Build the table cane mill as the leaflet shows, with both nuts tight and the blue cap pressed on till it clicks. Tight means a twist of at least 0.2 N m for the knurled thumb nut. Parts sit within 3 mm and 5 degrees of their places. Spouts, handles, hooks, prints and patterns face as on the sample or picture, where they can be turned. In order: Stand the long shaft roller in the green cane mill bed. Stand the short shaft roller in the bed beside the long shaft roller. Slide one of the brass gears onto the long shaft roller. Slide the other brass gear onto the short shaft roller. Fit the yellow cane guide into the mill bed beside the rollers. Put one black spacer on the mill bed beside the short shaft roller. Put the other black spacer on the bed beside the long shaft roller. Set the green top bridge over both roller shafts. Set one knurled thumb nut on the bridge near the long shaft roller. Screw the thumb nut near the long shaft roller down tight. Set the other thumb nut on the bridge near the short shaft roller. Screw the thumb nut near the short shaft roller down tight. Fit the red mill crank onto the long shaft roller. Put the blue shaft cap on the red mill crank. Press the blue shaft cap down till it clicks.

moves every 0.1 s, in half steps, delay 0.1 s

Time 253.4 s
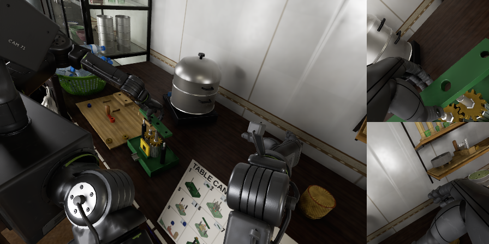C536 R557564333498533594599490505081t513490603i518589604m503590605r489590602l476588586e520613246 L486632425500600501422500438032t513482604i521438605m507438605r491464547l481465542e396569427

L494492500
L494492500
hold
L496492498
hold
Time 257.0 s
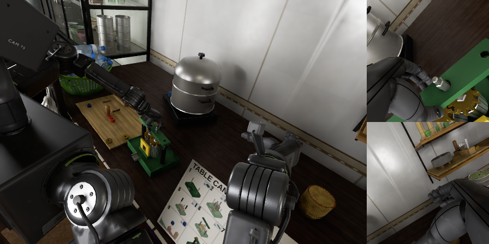C536 R557564333498533594599490505081t513490603i518589604m503590605r489590602l476588586e520613246 L486645426497600499421497439032t513482604i521438605m507438605r491464547l481465542e398576428

hold
L498494498500496500500
L498494498
L498494498500500498500
L498494498500504498500
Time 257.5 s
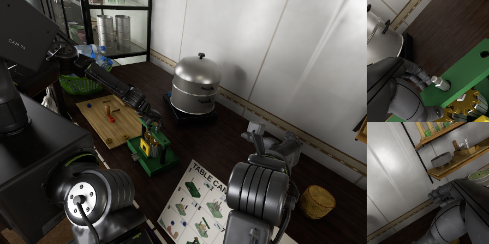C536 R557564333498533594599490505081t513490603i518589604m503590605r489590602l476588586e520613246 L486645426497600499422497437032t513482604i521438605m507438605r491464547l481465542e398576428

hold
L496498498
L496502498
L496506498500498500500
L498506498
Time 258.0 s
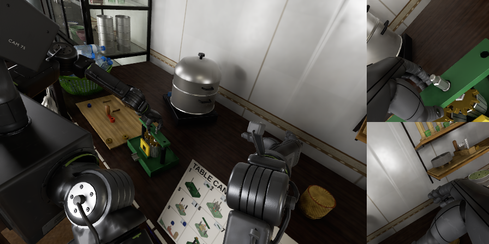C536 R557564333498533594599490505081t513490603i518589604m503590605r489590602l476588586e520613246 L486646426498600499421497439032t514482604i521438605m507438605r491464547l481465542e398577428

L498506498
L498506498
L498506498
L496506498
L496506498
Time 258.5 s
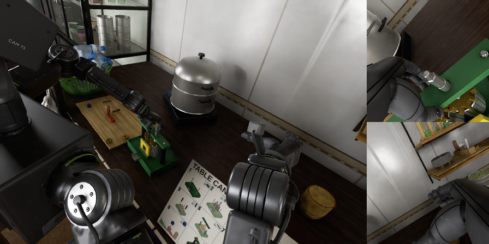C536 R557564333498533594599490505081t513490603i518589604m503590605r489590602l476588586e520613246 L486649426498600499421497438032t513482604i521438605m507438605r491464547l481465542e398579428

L498506498
L498506498
L498506498
L496502498
hold
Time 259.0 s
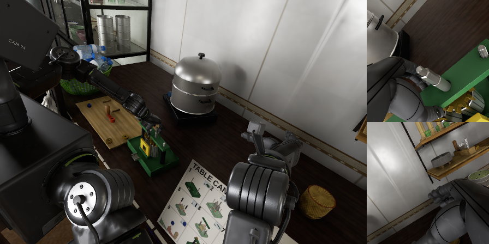C536 R557564333498533594599490505081t513490603i518589604m503590605r489590602l476588586e520613246 L486653426498600499421497438032t513482604i521438605m506438605r491464547l481465542e399581428

hold
hold
L498498498t502475492i498513497m498512496
Lt500498500i500501500m500501500
Lt500501500i500499500m500499500
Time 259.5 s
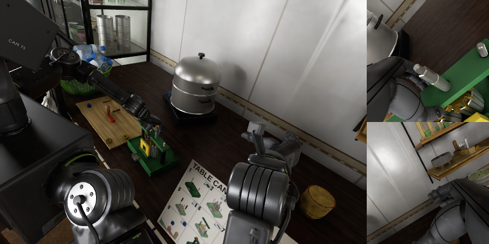C536 R557564333498533594599490505081t513490603i518589604m503590605r489590602l476588586e520613246 L486653426498600499421498438033t513483605i520437605m506437605r491464547l481465542e399581428

Lt500501500i500498500m501499500
Lt500501500i500498500m501498500
Lt500502500i500498500m500498500
Lt500509499i500493500m500493500r500500501l500500502
Lt500507500i500495500m499494500r500502505l500501502
Lt500503500i499498500m499498500r500501504l501502505
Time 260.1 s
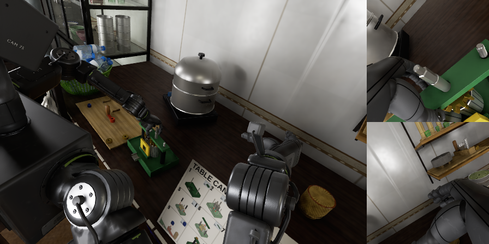C536 R557564333498533594599490505081t513490603i518589604m503590605r489590602l476588586e520613246 L486653426498600499421497438046t513490604i521431606m507431606r491464548l481465543e399581428

Ll501501503
Lr501502503l501502503
Li500501500m500501500r501502503l501501502
hold
Lt500499500l500500501
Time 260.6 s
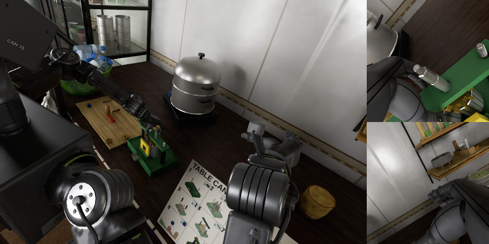C536 R557564333498533594599490505081t513490603i518589604m503590605r489590602l476588586e520613246 L486653426498600499421497438047t513491605i520431605m506431606r492467554l483468548e399581428

Lr500499501
hold
L496490500l500499501
L496470500r500500501e498476498
L490450501502500496500
L474438502501502486500
L454442505500502476500
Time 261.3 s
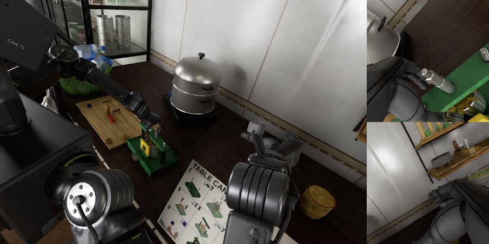C536 R557564333498533594599490505081t513490603i518589604m503590605r489590602l476588586e520613246 L485649426498600499421498438046t513490605i520431605m506431606r492467555l482467550e398578428

L435460510502502466500
L423482513502502462500t500498500i500501500m500502500
L417496511501504458500t500493499i500503500m500504499r499499499l500500499
L411506512501504460500t500498500i500501500m500502500r499500500l500500501e359556483
L399514515502504464500t499501500m500499500l500500501e353552465
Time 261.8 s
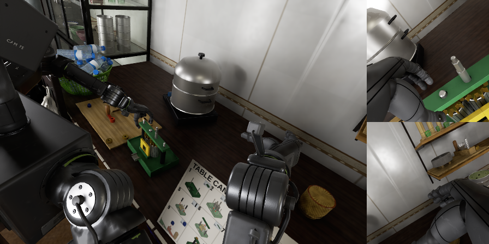C536 R557564333498533594599490505081t513490603i518589604m503590605r489590602l476588586e520612246 L471641428526597500423521440040t513486604i520433606m506434605r492466555l482467549e367584429

L389528517500504476500m500499500
L387542517501504492500
L395552517501504510500t500501500
L405562516500504526500
L415564515500504536500
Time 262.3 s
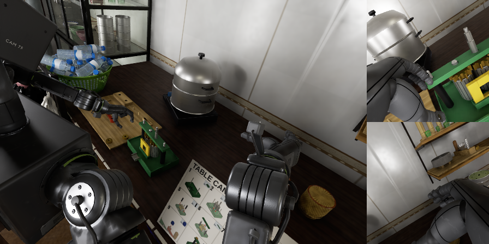C536 R557564333498533594599490505081t513490603i518589604m503590605r489590602l476588586e520613246 L448649433535594500423529443043t512489604i520433605m506433605r491467555l482467550e343590420

L423564515501504542500
L429566511501504542500
L437574510501504540500e506508502
L450576507500502532500e506524504
L470568504
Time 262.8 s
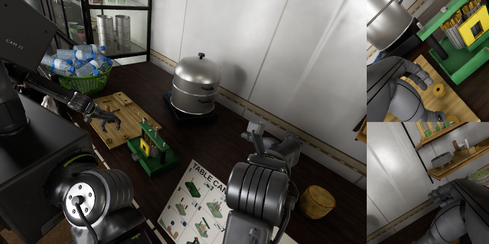C536 R557564333498533594599490505081t513490603i518589604m503590605r489590602l476588586e520613246 L431665436506600500417505445043t513489604i520433605m506433605r491467555l482467550e342589419

L486550501
hold
L498510498
hold
hold
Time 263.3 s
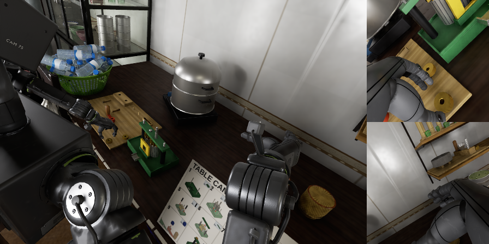C536 R557564333498533594599490505081t513490603i518589604m503590605r489590602l476588586e520613246 L429673436500600500416500445043t513489604i520433605m506433605r491467555l482467550e343593420

hold
hold
hold
L500498500
hold
L500500500
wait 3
L500510498500502502500
L500522498
L500532498
